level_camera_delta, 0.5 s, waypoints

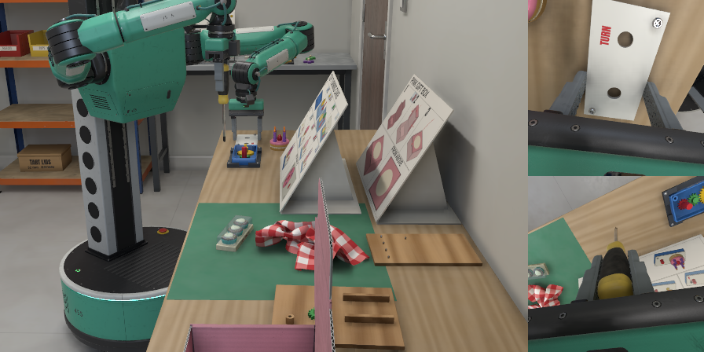R -109 315 1581, -1 100 0, 25 1 97, 29. L -61 564 1978, 0 100 1, -100 0 2, 69. Base. Camera 582, 0 34 94, 100 1 0

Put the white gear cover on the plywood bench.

R500499500500500500472 L500503500500500500517
